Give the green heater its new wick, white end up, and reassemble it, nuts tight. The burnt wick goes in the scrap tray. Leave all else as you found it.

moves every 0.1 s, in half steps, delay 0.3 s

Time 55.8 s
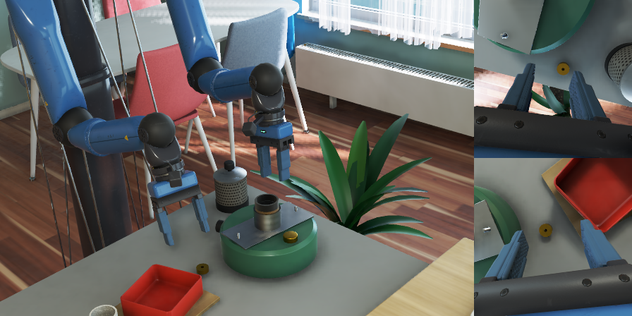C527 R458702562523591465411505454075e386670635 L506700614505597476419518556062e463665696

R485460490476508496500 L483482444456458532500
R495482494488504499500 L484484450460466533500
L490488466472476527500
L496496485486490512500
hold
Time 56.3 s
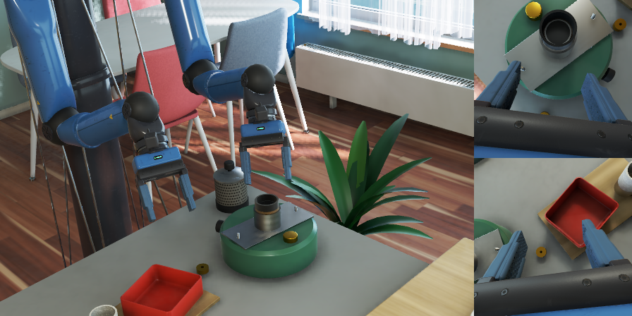C527 R453688559526575440408500461075e380672641 L501695598503579439401508506082e460668701

hold
hold
hold
hold
L500502500
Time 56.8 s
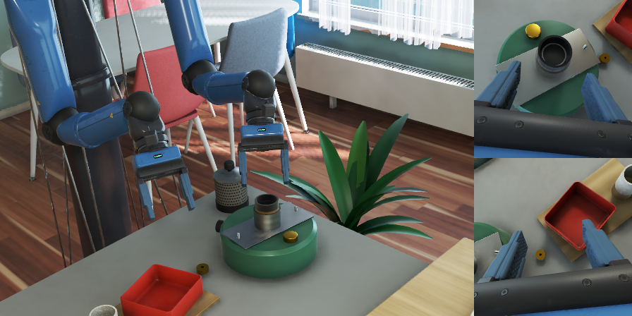C527 R453688558526575439408500461075e380672641 L500694595502573432400500498082e460668702

hold
hold
hold
L500518483
L500536466
L500542458
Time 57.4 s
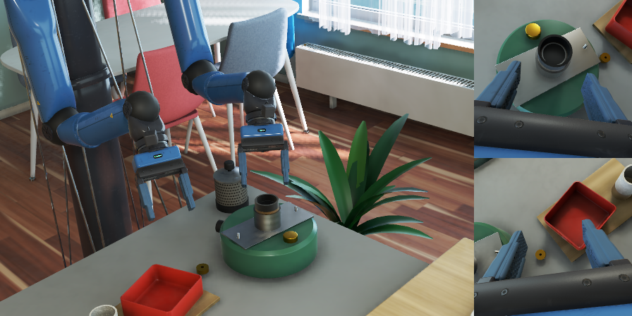C527 R453688558526575439408500461075e380672641 L500694595502573432400500498082e460668702

L501542460
L501536467
L501528474
L499524480
L498520482
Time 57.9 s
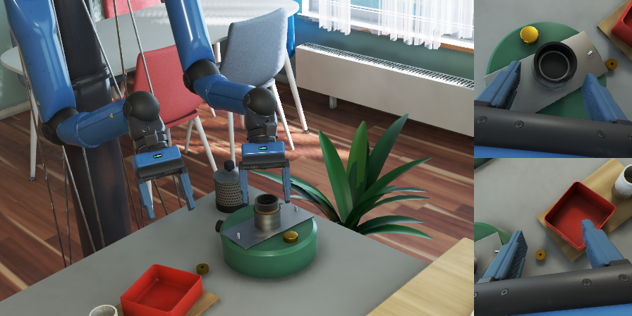C527 R453688558526575439408500461075e380672641 L501704586501574432400500498082e462665695

L500512490
hold
hold
L500498500500500500460
L500498500500500500460
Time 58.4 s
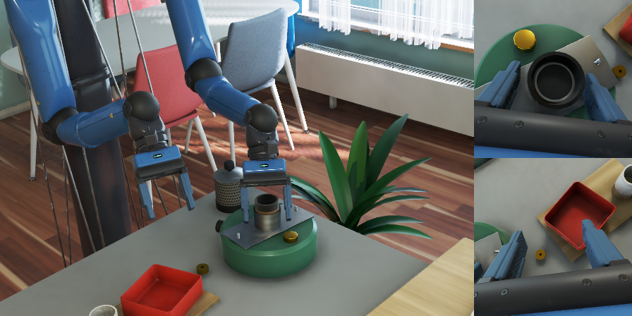C527 R453688558526575439408500461075e380672641 L501709581501573432400500498082e463664692

L500500500500500500460
hold
L500500500500500500460
L500498500500500500460
L499502502500500500490
L499502502500500500490
